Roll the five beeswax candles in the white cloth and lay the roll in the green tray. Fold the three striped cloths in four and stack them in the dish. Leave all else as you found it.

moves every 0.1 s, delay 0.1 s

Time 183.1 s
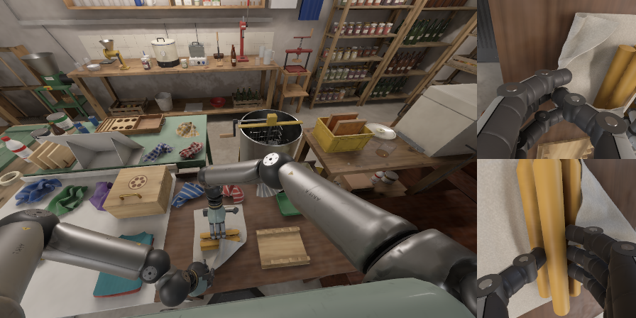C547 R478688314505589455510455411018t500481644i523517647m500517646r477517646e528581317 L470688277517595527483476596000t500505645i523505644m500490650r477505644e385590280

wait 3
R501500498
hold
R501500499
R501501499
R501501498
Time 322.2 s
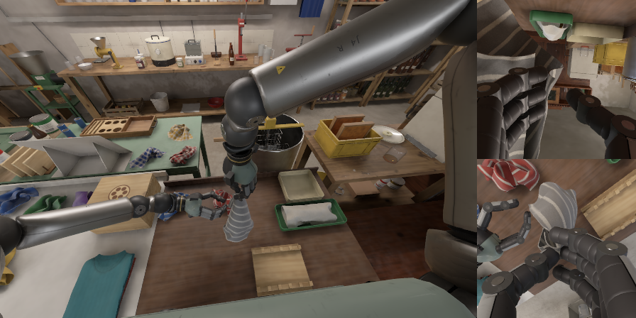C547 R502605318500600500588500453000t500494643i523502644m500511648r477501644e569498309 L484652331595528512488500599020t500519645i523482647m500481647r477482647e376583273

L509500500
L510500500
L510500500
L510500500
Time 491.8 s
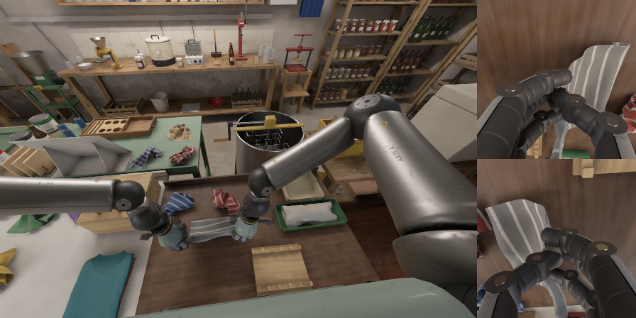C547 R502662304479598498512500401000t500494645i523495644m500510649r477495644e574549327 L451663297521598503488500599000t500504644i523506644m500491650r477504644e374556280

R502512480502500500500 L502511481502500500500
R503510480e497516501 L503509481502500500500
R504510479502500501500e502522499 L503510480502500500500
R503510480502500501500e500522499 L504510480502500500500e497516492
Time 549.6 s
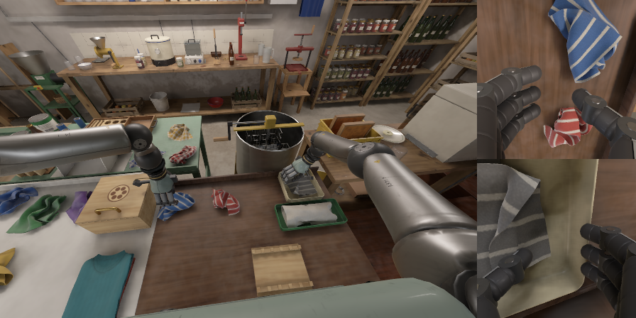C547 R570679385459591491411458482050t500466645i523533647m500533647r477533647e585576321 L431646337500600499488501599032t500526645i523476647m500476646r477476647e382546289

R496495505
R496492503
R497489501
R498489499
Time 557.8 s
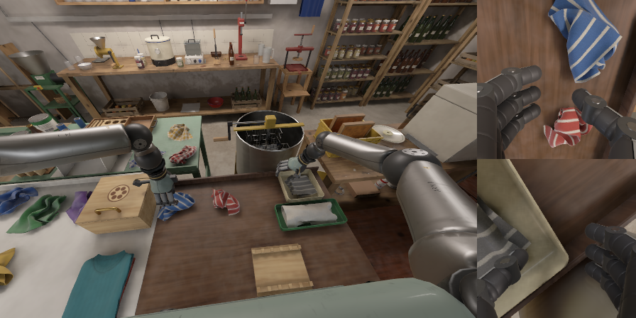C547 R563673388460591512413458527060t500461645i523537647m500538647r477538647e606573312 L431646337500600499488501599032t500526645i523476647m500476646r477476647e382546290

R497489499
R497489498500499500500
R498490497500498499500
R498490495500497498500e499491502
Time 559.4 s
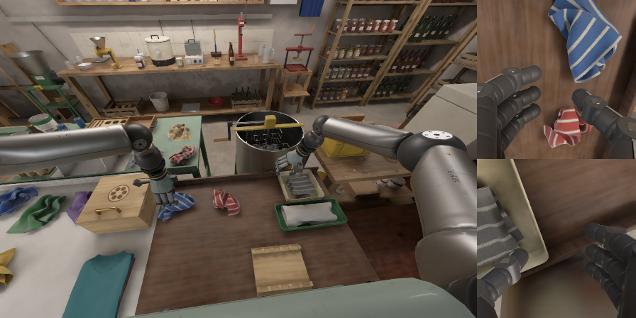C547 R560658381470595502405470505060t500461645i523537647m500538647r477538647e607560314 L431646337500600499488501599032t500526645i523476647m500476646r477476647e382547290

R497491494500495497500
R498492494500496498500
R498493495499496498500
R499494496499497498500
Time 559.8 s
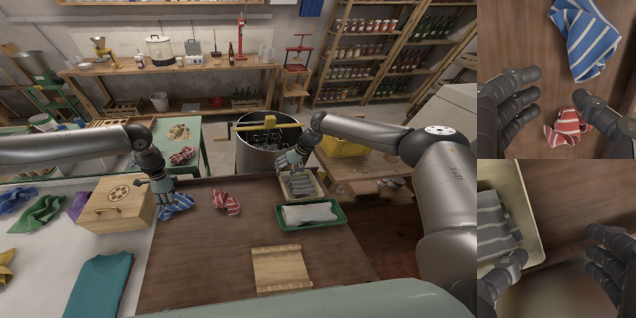C547 R559655379473596500404473499060t500461645i523537647m500538647r477538647e607558314 L431646337500600499488501599032t500526645i523476647m500476646r477476647e382547290

R499496497500498499500
R499498497
hold
hold
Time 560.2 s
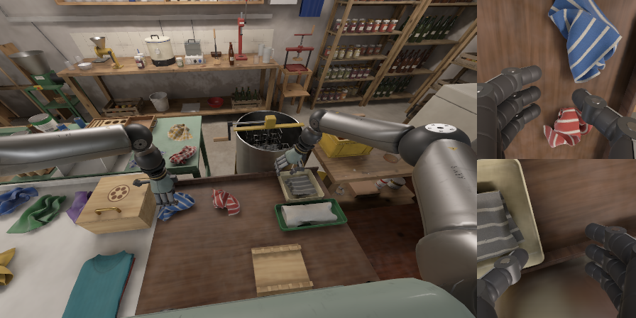C547 R558654378474597499403474497060t500461645i523537647m500538647r477538647e607557314 L431646337500600499488501599032t500526645i523476647m500476646r477476647e382547290

hold
R501500498500499500500t500497500i500504500m500503500r500503500
R503501497t500493500i500507500m500506500r500506500
R504502495500499500500t500490500i500510500m500510500r500510500
R505504493500498500500t500488500i500511500m500511500r500511500
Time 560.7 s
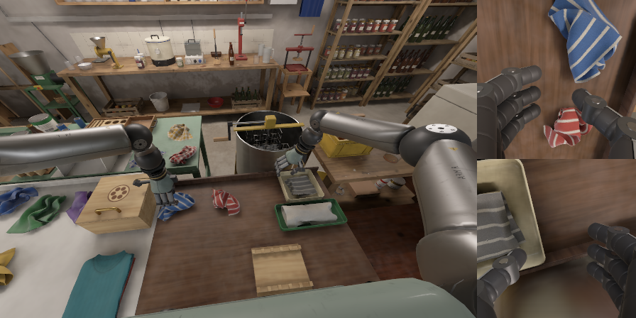C547 R560654377474597499403474496069t500456645i523543647m500543647r477543647e607557314 L431646337500600499488501599032t500526645i523476647m500476646r477476647e382546290

R507505493500497500500t500487500i500512500m500512500r500512500
R508505493500497500500t500487500i500512500m500512500r500512500
R507505492500497500500t500487500i500512500m500512500r500512500
R507506492500497500500t500488500i500512500m500512500r500512500
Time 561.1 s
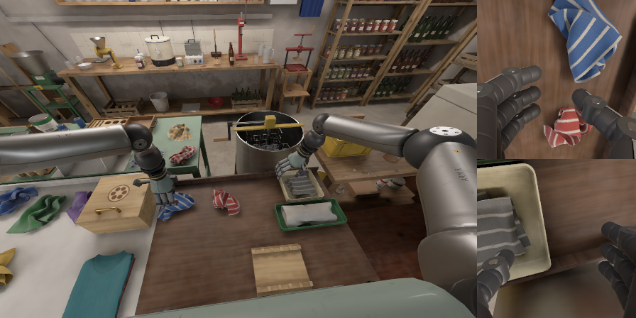C547 R563657374474597498404474491097t500443646i523557647m500557647r477557647e609558312 L431646337500600499488501599032t500526645i523476647m500476646r477476647e382547290

R508506492500497500500t500486499i500512499m500512499r500512499
R507505492500497500500t500488500i500510500m500512500r500512500
R507504493500497500500t500489500i500509500
R506504494500498500500t500494500i500506500m500505500r500505500
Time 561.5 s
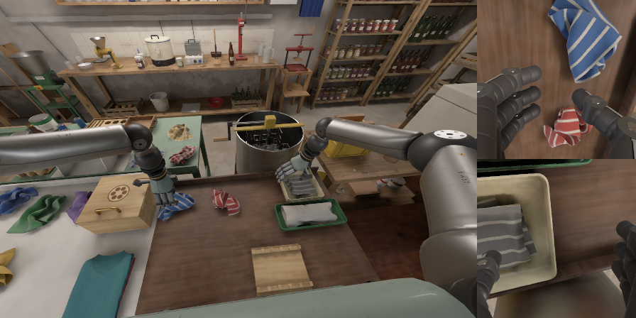C547 R566660372475597497404474487126t500428645i523570647m500572647r477572647e611559311 L431646337500600499488501599032t500526645i523476647m500476646r477476647e382547290

R504503495500498500500
R503502496
hold
hold
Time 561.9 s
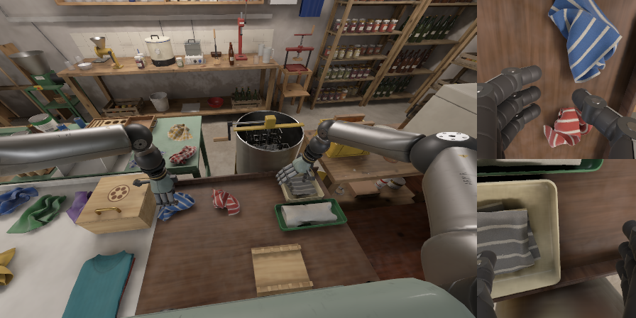C547 R568661371475597496405474485126t500426645i523573647m500573647r477573647e612560310 L431646337500600499488501599032t500526645i523476647m500476646r477476647e382547290

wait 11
R501500499
R502502499
R502504498
R503506498
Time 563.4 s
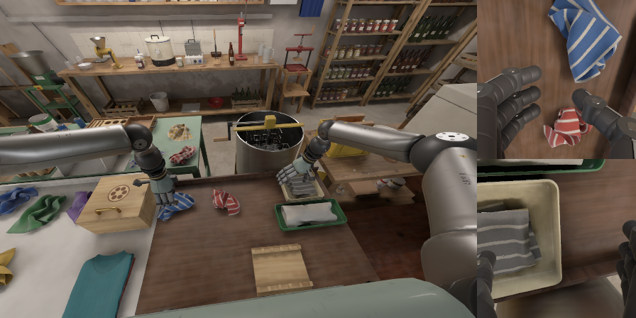C547 R568662371475597496405474485126t500426645i523573647m500573647r477573647e612560310 L431646337500600499488501599032t500526645i523476647m500476646r477476647e382547290

R505507499
R505508499
R505508499
R505508499
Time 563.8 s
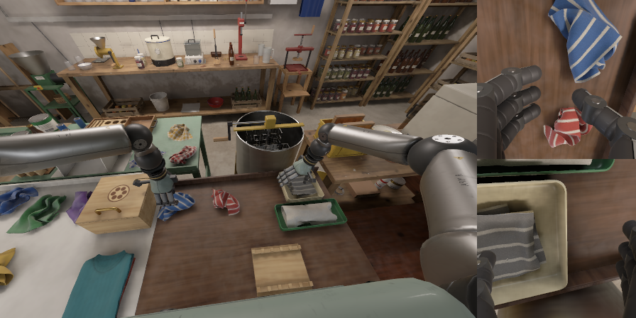C547 R570666371475597496405474485126t500426645i523573647m500573647r477573647e612562310 L431646337500600499488501599032t500526645i523476647m500476646r477476647e382547290

R506508499
R506509499
R505508499
R505508499500499500500
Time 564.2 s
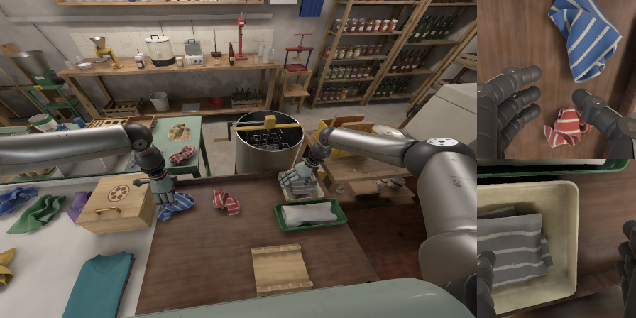C547 R573670371474597496405474485126t500426645i523573647m500573647r477573647e611564310 L431646337500600499488501599032t500526645i523476647m500476646r477476647e382547290

R505509499
R504509499
R502509499
R501509498
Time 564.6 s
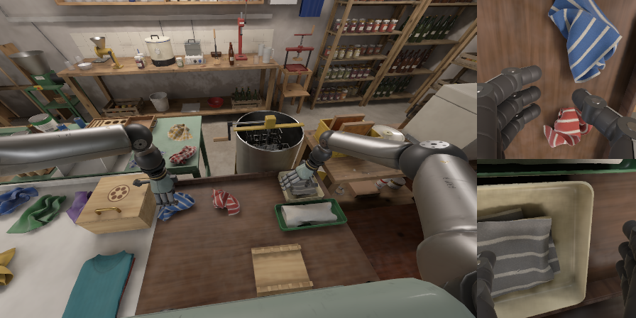C547 R575674371474597496405474484126t500426645i523573647m500573647r477573647e610567311 L431646337500600499488501599032t500526645i523476647m500476646r477476647e382547290

R500509498
R500507499
R500505499
R500503499
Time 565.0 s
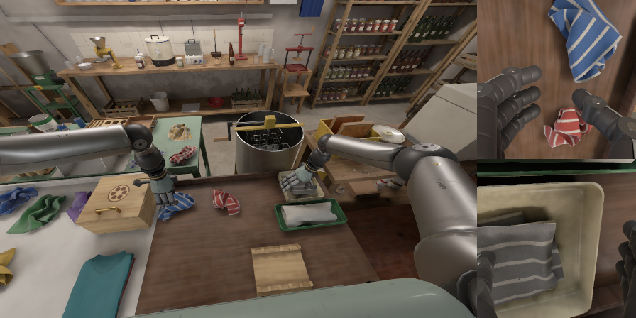C547 R575678371474597496405474485126t500426645i523573647m500573647r477573647e609569311 L431646337500600499488501599032t500526645i523476647m500476646r477476647e382547290

R499501499
hold
hold
hold
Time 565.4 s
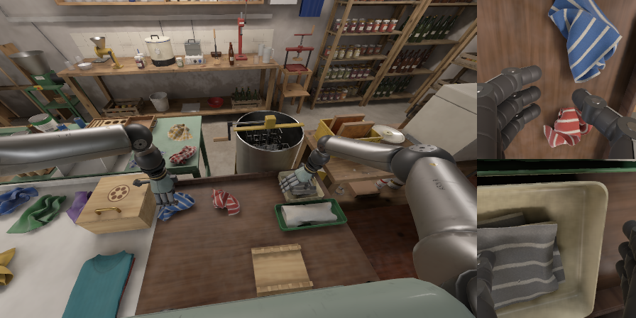C547 R575679371474597496405474485126t500426645i523573647m500573647r477573647e608569311 L431646337500600499488501599032t500526645i523476647m500476646r477476647e382547290

R500499498
R500500498
hold
R500500499
R500500499
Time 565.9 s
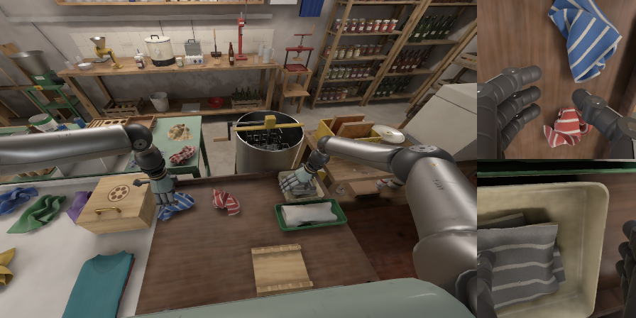C547 R575680371474597496405474485126t500426645i523573647m500573647r477573647e608569311 L431646337500600499488501599032t500526645i523476647m500476646r477476647e382547290

R499501499
hold
R500500499
hold
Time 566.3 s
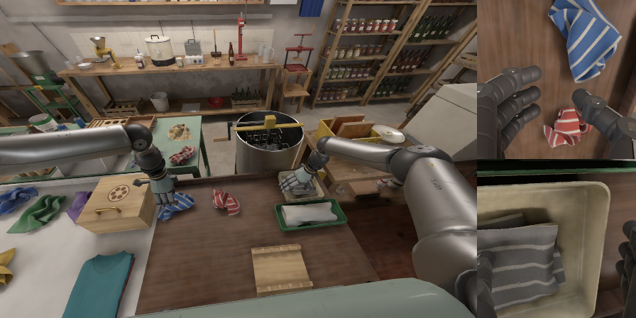C547 R575680371474597496405474485126t500426645i523573647m500573647r477573647e608570312 L431646337500600499488501599032t500526645i523476647m500476646r477476647e382547290

R500500498
hold
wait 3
R500499499500501501500
R500499499500501502500
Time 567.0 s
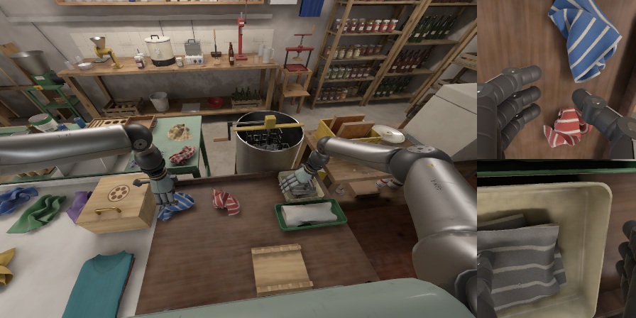C547 R575681371474596496405474485126t500426645i523573647m500573647r477573647e608570311 L431646337500600499488501599032t500526645i523476647m500476646r477476647e382547290

R501499499500500503500
R501498498500500503500
R502498498500500502500
R502499499
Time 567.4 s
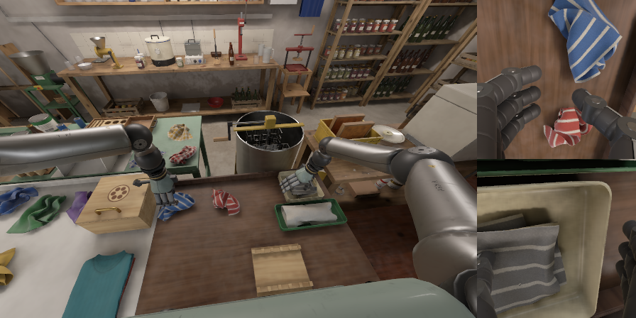C547 R575680371470595496406470485126t500426645i523573647m500573647r477573647e609570311 L431646337500600499488501599032t500526645i523476647m500476646r477476647e382547290

R503499499
R503499498
R503499498
R503499499t500499500
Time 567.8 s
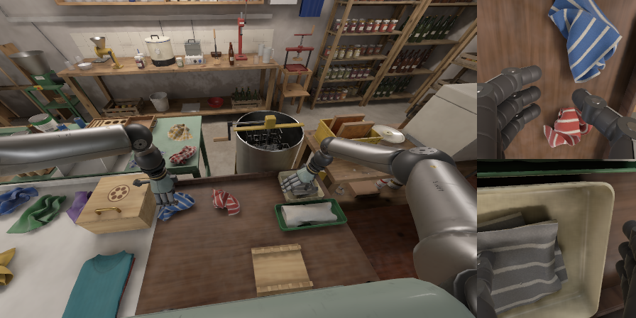C547 R577680371470595495406470485126t500426645i523573647m500573647r477573647e609570310 L431646337500600499488501599032t500526645i523476647m500476646r477476647e382547290

R503499499
R502499499
R502499498
R502499498
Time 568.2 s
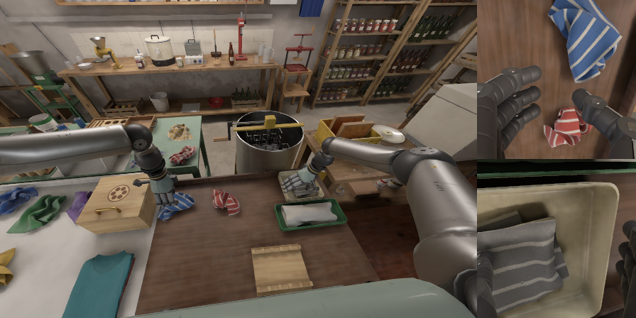C547 R578680371470595496406470485126t500425645i523573647m500573647r477573647e609570310 L431646337500600499488501599032t500526645i523476647m500476646r477476647e382547290

Rt500500499
hold
R500499499t500500499
hold
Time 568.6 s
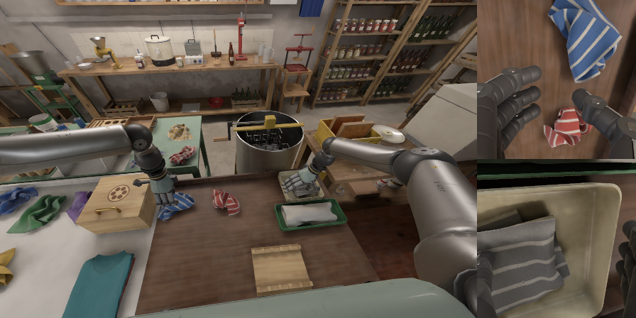C547 R579680371470595496406470485126t500425645i523573647m500573647r477573647e609570310 L431646337500600499488501599032t500526645i523476647m500476646r477476647e382547290

hold
R499497499
R500495499t500500501
R500493499
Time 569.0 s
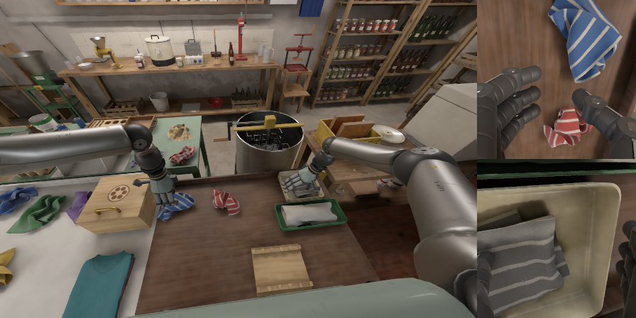C547 R579680371470595495406470485126t500425644i523573647m500573647r477573647e610570310 L431646337500600499488501599032t500526645i523476647m500476646r477476647e382547290

R500492498
R499493498
R499494499
hold
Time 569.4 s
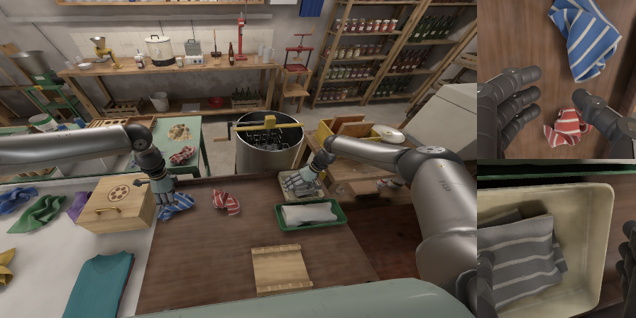C547 R579677371470595496406470485126t500425645i523573647m500573647r477573647e611569310 L431646337500600499488501599032t500526645i523476647m500476646r477476647e382547290

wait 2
Rt500503500i500497500m500497500r500497500
Rt500506500i500494500m500494500r500494500
R499498499500500499500t500509500i500491500m500491500r500491500
R499498500500500498500t500510499i500490499m500490499r500490499
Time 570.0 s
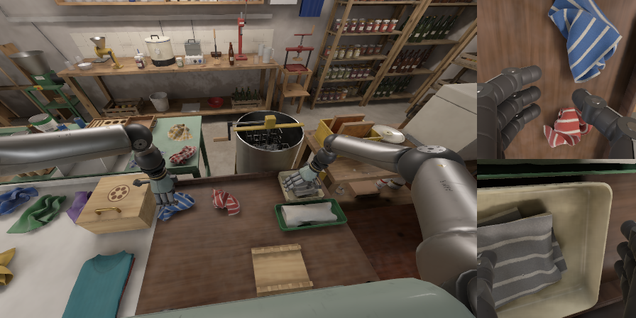C547 R579677371470595495406470485122t500429646i523569647m500568647r477568647e611568310 L431646337500600499488501599032t500526645i523476647m500476646r477476647e382547290

R499498500501499498500t500509499i500489499m500490499r500489499
R500499500501499498500t500508499i500489499m500490499r500489499
R500498500500499498500t500506500i500490500m500489500r500489500
R500498500500499497500t500506500i500489500m500489500r500489500
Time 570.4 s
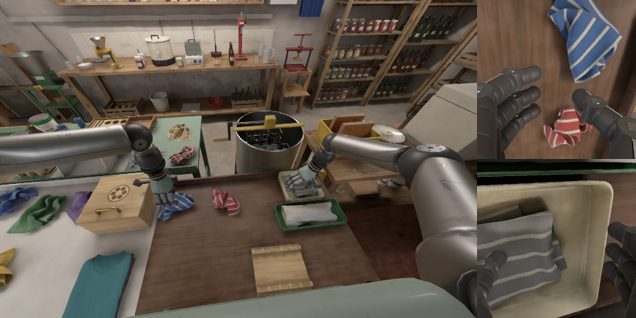C547 R579677372473596496405473484099t500439645i523556646m500556646r477555646e610568311 L431646337500600499488501599032t500526645i523476647m500476646r477476647e382547290

R500498499501499497500t500507499i500489500m500488500r500489500
R500498499501499498500t500508499i500488500m500488500r500488500
R500498500500499498500t500509499i500488500m500488500r500488500
R499498500500499498500t500509500i500488500m500488500r500488500
